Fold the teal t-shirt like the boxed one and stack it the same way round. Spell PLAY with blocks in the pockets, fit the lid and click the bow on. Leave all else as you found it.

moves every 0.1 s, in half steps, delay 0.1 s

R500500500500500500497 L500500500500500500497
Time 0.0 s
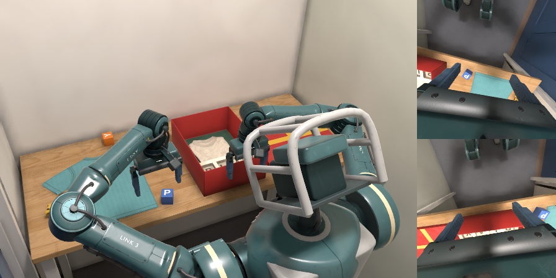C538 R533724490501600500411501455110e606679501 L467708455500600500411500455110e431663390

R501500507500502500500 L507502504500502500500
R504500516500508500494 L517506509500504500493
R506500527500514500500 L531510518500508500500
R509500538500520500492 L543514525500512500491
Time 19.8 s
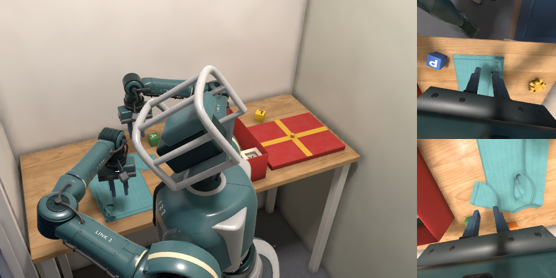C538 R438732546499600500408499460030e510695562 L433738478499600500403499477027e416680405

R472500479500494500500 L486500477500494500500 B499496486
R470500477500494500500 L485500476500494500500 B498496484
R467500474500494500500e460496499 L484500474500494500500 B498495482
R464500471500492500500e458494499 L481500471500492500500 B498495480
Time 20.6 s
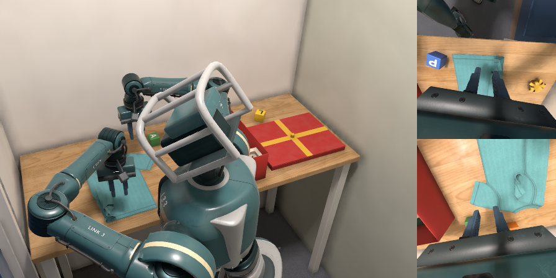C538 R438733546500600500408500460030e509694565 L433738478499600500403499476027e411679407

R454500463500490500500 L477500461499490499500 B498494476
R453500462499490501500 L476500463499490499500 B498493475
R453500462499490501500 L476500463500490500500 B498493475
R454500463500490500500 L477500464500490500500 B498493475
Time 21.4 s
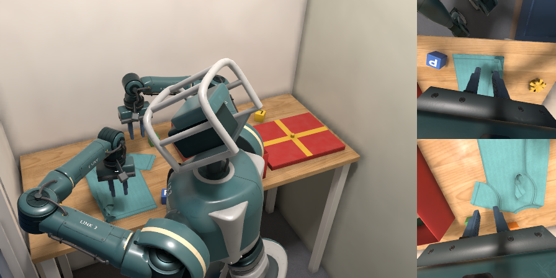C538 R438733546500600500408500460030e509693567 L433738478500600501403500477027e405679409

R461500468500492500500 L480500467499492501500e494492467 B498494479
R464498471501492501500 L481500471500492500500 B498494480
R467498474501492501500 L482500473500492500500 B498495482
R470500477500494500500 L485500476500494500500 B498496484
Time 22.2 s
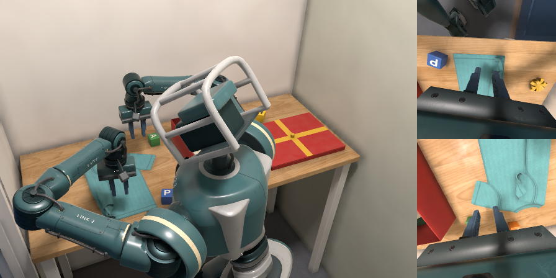C538 R439732546500600500408500461030e510692567 L434738479499600501403500477027e402679411

R489500491500496500500e487492495 L493500490 B500499494
R493500496 L496500496 B500499496
L499500499
hold
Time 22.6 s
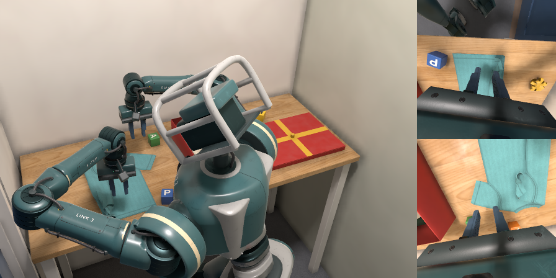C538 R439733547500600500408500461030e510691567 L433738479499600501403500477027e401679411

R500500500
hold
hold
R504508502 L510504505500504500500
R507516504 L518510510500508500500
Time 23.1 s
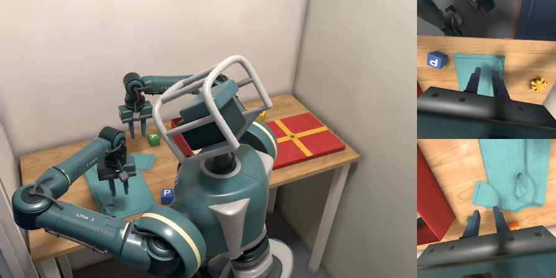C538 R439733547500600500408500461030e510691567 L433738479499600500403500478027e401679411

R514526509500498500500 L529516516500512500500
R517536512500498500497 L538520519500516500500
R522546515500498500500 L550526524500522500500
R524554516500496500500 L557532531500524500500
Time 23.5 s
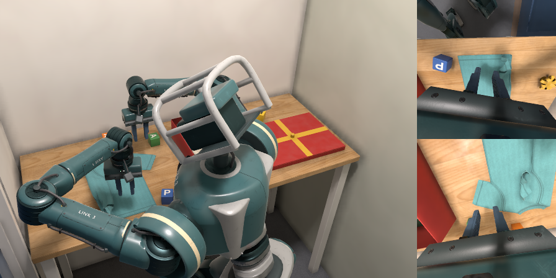C538 R442738548500600500408500460027e513693568 L439741482500600500401500486027e402680416

R522558515 L559538533499524499500
R518560513 L556542530499524499500
R513556507 L540546522500518500500
R507550504 L528548515500512500500
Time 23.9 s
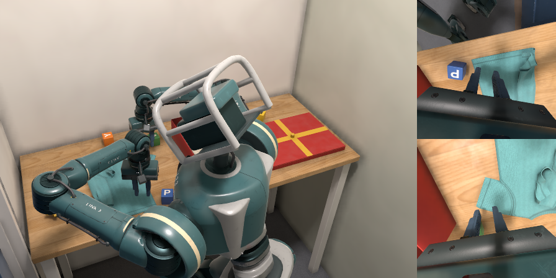C538 R446749551500600500409500458027e519698569 L451748488500600500400500503027e406684428

R501542501 L514546506500506500500
R499534501500498500500 L504540502
R500526500 L500530500
R500518500500500500500 L499522501
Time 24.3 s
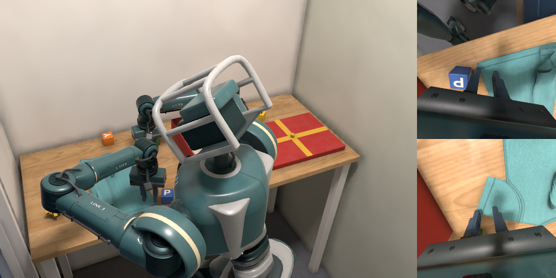C538 R447758552500600500409500458027e520702569 L455757490500600500400500509027e408689433

R500510500
hold
L500500500
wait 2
R500502500 L499502499
R499506499 L499504499
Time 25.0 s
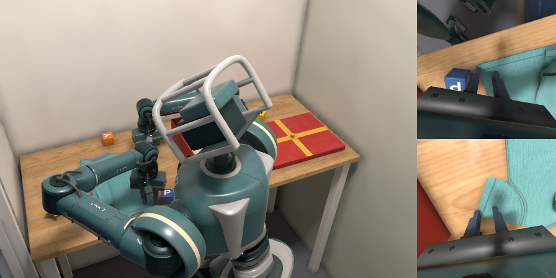C538 R447761552500600500409500458027e520703569 L455760490500600500400500509027e408691433

R500508497 L499506499
R500508497 L500506500
R500508500 L500508500
R500508500 L500508500
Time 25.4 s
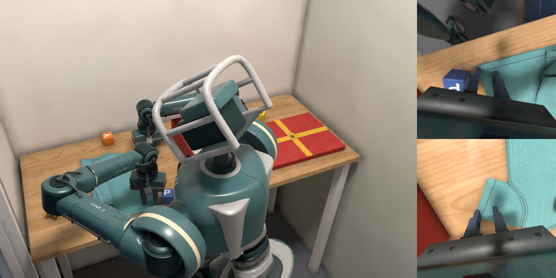C538 R447762551500600500409500458027e520703569 L454761490500600500400500509027e408692433

R500506500500500500497 L500506500
R500508500500500500509 L500506500
L500506500500500500497
L500508500500500500509
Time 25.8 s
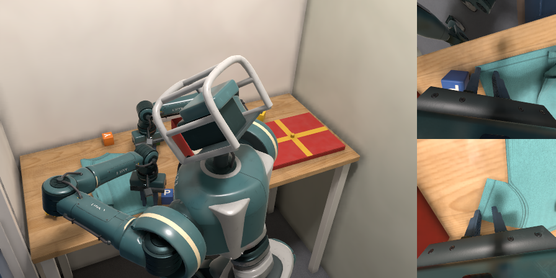C538 R447763551500600500409500458025e520704569 L454763490500600500400500509027e408692433

hold
L500506500
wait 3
R500508500500500500496 L499504499500500500495
R499508499 L497506500
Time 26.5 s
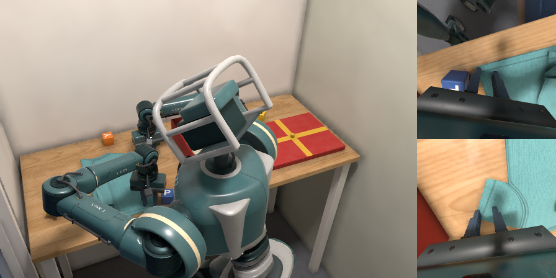C538 R447763551500600500409500458025e520704569 L454763490500600500400500509026e408692433

R496508498500500500493 L494506500500500500492
R496508498 L493504501
R496506498500500500497 L493506501500500500497
R496508498 L493506501
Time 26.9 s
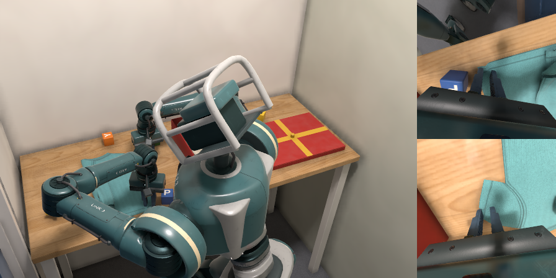C538 R446763551500600500409500458014e519704569 L454763490500600500400500509014e408692433

R493508498500500500493 L492506500500500500493
R492506497500500500493 L489506500500500500493
R492506497 L492506500
R496508498500500500495 L494506500500500500495
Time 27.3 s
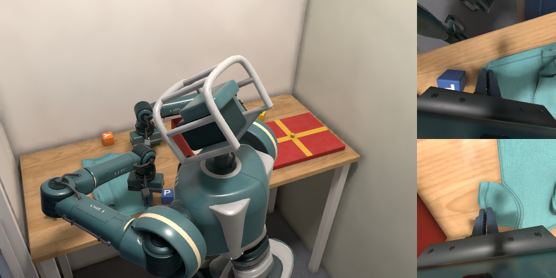C538 R445763550500600501409500458004e518704569 L452763490500600500400500509004e407692432

hold
hold
R500506500
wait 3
R499502499499500499500 L497504500
R499496499 L496502498500498500500
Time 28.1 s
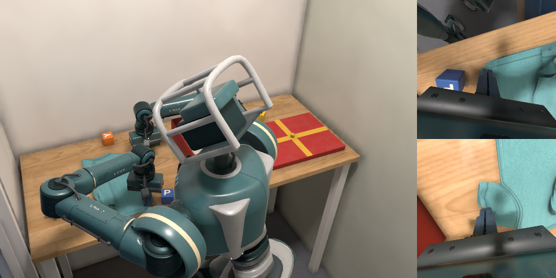C538 R445763550500600501409500458002e517704568 L452763490500600501400500509001e407693432

R496486498500500497500 L496498498500494497500
R494476497 L497494497502492496500
R489466494502500496500 L497492497503490494500
R485462493503500494500 L496488498503490494500
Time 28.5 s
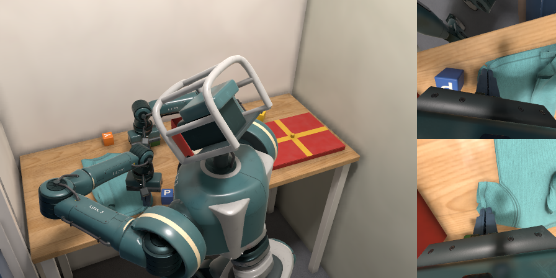C538 R444761550501600500409501458002e516703568 L451762490502600501400502505001e406693430

R480462491503500494500 L494488500503490494500
R480464491502500496500 L493488498503488494500
R478466488502498496500 L493490496502488493500
R473468487503498494500 L493490496502488493500
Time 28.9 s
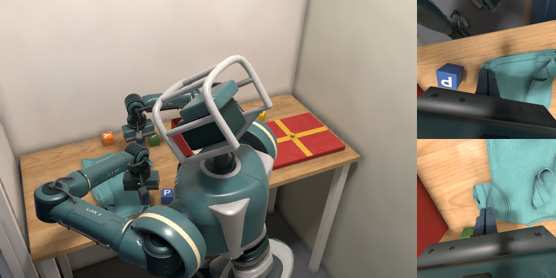C538 R440753548505600502409505458002e510700567 L450759490506600503400506498001e405692427

R471472486503500494500 L493490496502490493500
R471474486503500494500 L490490495502490493500
R469478485 L490492495502488493500
R468482484503500497500 L490496495502488493500
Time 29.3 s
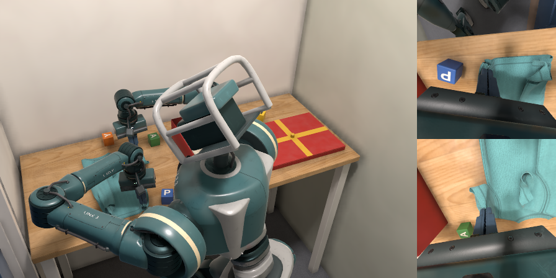C538 R434746545509600504410509458002e502697564 L449757489510599505401511490001e403693423

R465486483503500494500 L490496495500490494500
R465490483503500494500 L489496494500490494500
R464494482502500496500 L489498494502488493500
R464496482503500497500 L490498495502488493500
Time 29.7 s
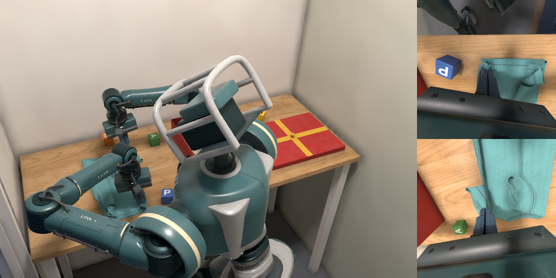C538 R427743542512599505410513458002e493695559 L447756488514599506403515482001e402693419

R465500483504500496500 L490500495502490493500
R465504483503500494500 L490500495502490493500
R465510483502500496500 L489502494502490493500
R468512484502500496500 L490504495500490494500
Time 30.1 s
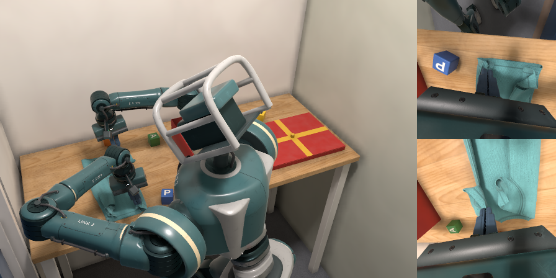C538 R420743539515599507411517458002e484694553 L445756487519598509406521474001e400695415

R475512488503500497500 L493504496500490494500
R483510491 L494504497
R490506495501500499500 L497502497500496497500
L500500500
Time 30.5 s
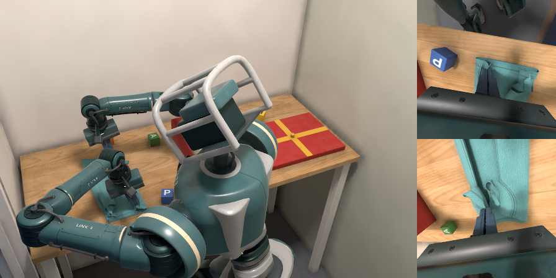C538 R414745536517598509411519458001e478694547 L443757486522597511408524468001e399696412

L500500500500500500500
hold
hold
hold
